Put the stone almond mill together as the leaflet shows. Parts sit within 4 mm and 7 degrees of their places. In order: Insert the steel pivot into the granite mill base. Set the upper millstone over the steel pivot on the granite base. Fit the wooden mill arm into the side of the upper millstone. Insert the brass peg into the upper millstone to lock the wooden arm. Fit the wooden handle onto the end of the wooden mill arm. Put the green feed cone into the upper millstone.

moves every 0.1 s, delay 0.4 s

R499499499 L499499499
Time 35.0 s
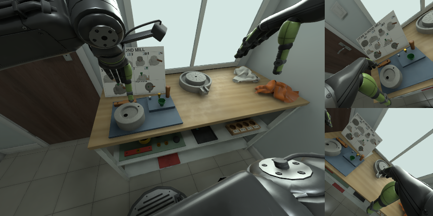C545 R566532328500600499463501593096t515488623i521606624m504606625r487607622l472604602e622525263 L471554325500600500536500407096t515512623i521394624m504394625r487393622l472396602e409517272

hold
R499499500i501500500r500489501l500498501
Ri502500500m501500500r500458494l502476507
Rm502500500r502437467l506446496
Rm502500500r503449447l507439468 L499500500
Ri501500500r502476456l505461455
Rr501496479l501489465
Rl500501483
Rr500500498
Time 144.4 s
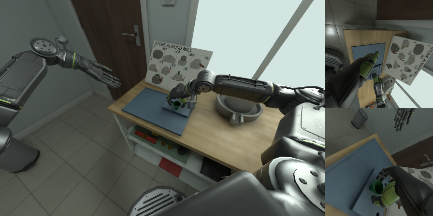C545 R519603357510597523409500541047t515516624i523578625m506578626r490540566l478539560e607556308 L448554369596495528503404473030t556396575i527356597m504346602r482355597l460376585e398555275

Ri500498500
Rt500505499m500497499r500500499
Rt501511498i500498499m500495498r500500497l501500498
Rt501509499i500497499
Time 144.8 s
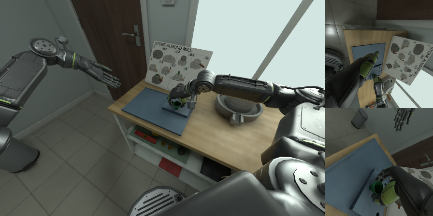C545 R519603357510597524409500541039t515519625i524572625m506573626r490540566l478539560e607556308 L448554369596495528503404473030t556396575i527356597m504346602r482355597l460376585e398555275

Ri500496499m500495499r500500497l501500497
Rr500500497
Rt500508499r500500497l501500498
Rr500500497l501500498
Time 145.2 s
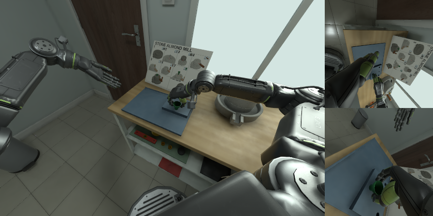C545 R519603357510597523409500541037t515520624i524571625m506573625r490540564l479539559e607556308 L448554369596495528503404474030t556396575i527356597m504346602r482355597l460376585e398555275

Rt500509499m500495499r500500497l500500498
R499497499l500500498
R499490499r500501497l500500498
R501483499t500509498i499496499l500501498
R507477500500503500500m500494498l500501498
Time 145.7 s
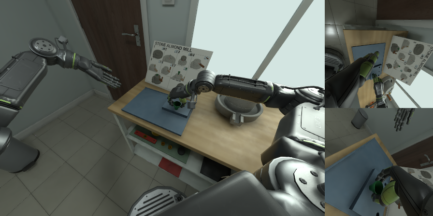C545 R519603357510597523409500541036t515520624i524570625m506572625r490540561l479539555e607556308 L448554369596495528503404473030t556396575i527356597m504346602r482355597l460376585e398555275

R516473501500506500500t500510498r499501499
R529471503500510500500l500501499
R540473505500513500500
R546475506500515500500r500502499l500501499
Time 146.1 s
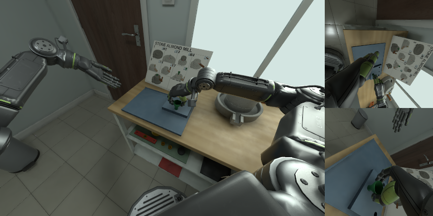C545 R519600357510597524409500541036t515520624i524570625m506572626r490540557l479540553e607555308 L448554369596495528503404474030t556396575i527356597m504346602r482355597l460376585e398555275

R548476507500516500500t500511498
R548477506500517500500
R549478506500517499500
R549479507500517499500
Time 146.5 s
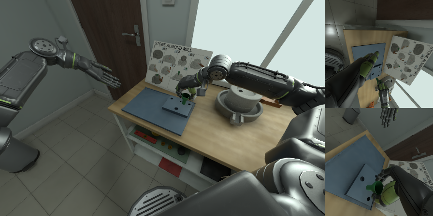C545 R532589358514597522416500554036t515520624i523570625m506572625r490541557l478541551e612552302 L448554369596495528503404473030t556396575i527356597m504346602r482355597l460376585e398555275

R549481507500517500500
R550481507500517500500
R551482507500516499500
R551484507500517499500
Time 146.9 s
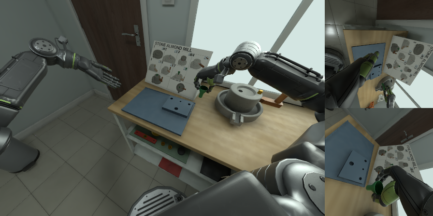C545 R553579362518597518432500573036t515520624i523570625m506572625r490543556l478542551e619552292 L448554369596495528503404473030t556396575i527356597m504346602r482355597l460376585e397555275

R549486506500517499500
R545489505500515499500
R540492505501513500500
R534497505501512500500
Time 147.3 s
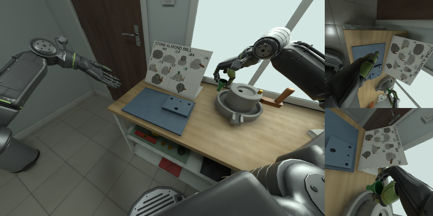C545 R575571366522597512452500588036t515520624i523570625m506572625r490543556l478542551e622552285 L448554369596495528503404473030t556396575i527356597m504346602r482355597l460376585e397555275

R528501504500510499500
R519506502500507499500
R510509500
R504506499
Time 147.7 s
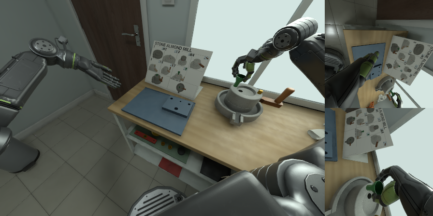C545 R595567369525597507473500596036t515520624i523570625m506572625r490543556l478542551e623552282 L448554369596495528503404473030t556396575i527356597m504346602r482355597l460376585e397555275

R501501499500501499500
hold
hold
hold
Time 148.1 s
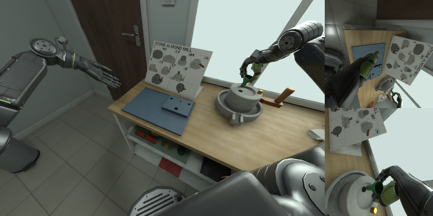C545 R604570370525597504484500599036t515520624i523570625m506572625r490543556l478542551e624552280 L448554369596495528503404474030t556396575i527356597m504346602r482355597l460376585e397555275

hold
hold
R500499499499500502500
R501501500496500505500
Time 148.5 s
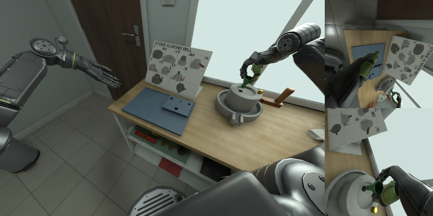C545 R605570370526596504485500599036t515520624i523570625m506572625r490543556l478542551e624552280 L448554369596495528503404474030t556396575i527356597m504346602r482355597l460376585e397555275

R502502501494500506500
R502503502494499506500
R501503501494499506500
R502503501493500506500
R502502501494500506500
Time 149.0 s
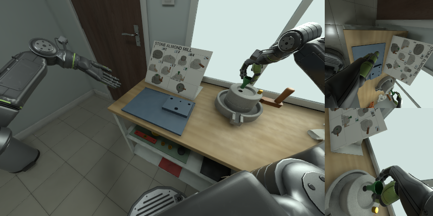C545 R605571370522598500485503599036t515520624i523570625m506572625r490543556l478542551e623552281 L448554369596495528503404473030t556396575i527356597m504346602r482355597l460376585e397555275

R501502501495500505500
R501503500496500504500
R501503500
R501503500
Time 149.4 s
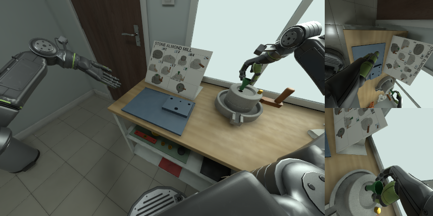C545 R606573371513599490484512598036t515520624i523570625m506572625r490543556l478542551e622552285 L448554369596495528503404473030t556396575i527356597m504346602r482355597l460376585e397555275

R501503500501500499500
R501503499502500497500
R498502497504500495500
R496501496506500493500
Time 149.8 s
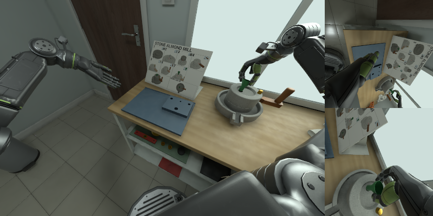C545 R606575372508599486483516597036t515520624i523570625m506572625r490543556l478542551e621552287 L448554369596495528503404474030t556396575i527356597m504346602r482355597l460376585e397555275

R495501495506500493500
R495501495506500493500
R495501496505500494500
R496501496505500494500
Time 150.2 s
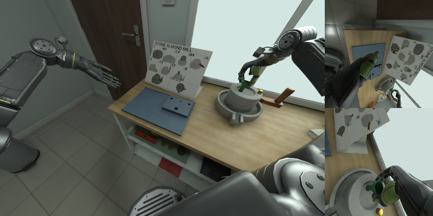C545 R606577372513599490483513598036t515520624i523570625m506572625r490543556l478542551e622552285 L448554369596495528503404473030t556396575i527356597m504346602r482355597l460376585e397555274

R496501495505500494500
R496502496504500495500
R497503498503500497500
R499503498
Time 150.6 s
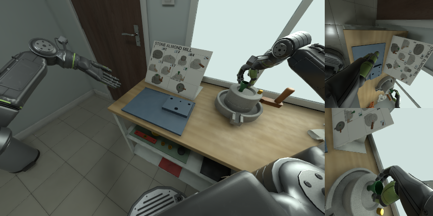C545 R605578370523597498484506599036t515520624i523570625m506572625r490543556l478542551e623552281 L448554369596495528503404473030t556396575i527356597m504346602r482355597l460376585e397555275

R500503498
R499504499
R499504499
R500503499
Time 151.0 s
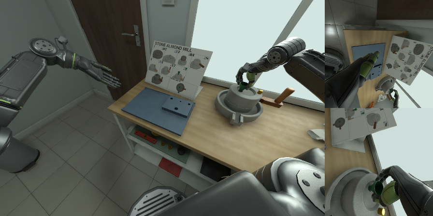C545 R604579370529596503485501599036t515520624i523570625m506572625r490543556l478542551e625552278 L448554369596495528503404473030t556396575i527356597m504346602r482355597l460376585e397555275

R500503499
R499502499
hold
hold
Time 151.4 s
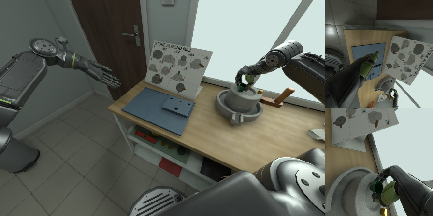C545 R604582370529596503485502599036t515520624i523570625m506572625r490543556l478542551e625552277 L448554369596495528503404474030t556396575i527356597m504346602r482355597l460376585e397555275

Rt501506499i500498500m500497499
Rt501500500i501500500m500499500
Rt500498500i500502500m500502500
Rt500496500i500505500m500504500
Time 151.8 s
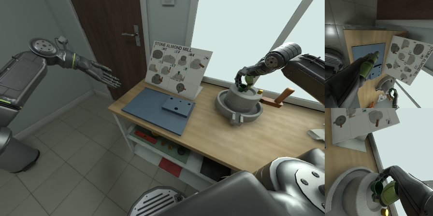C545 R604583370529596503485501599035t515520624i523570625m506572625r490543556l478542551e625552277 L448554369596495528503404473030t556396575i527356597m504346602r482355597l460376585e397555275

Rt500493500i500510500m500509500r500499502l500499501
Rt500493500i500512501m500508500r500497503l501497503
Rt500496500i500512501r500498506l501498505
R500499499t500499500i500510501r500499504
Rl500500502
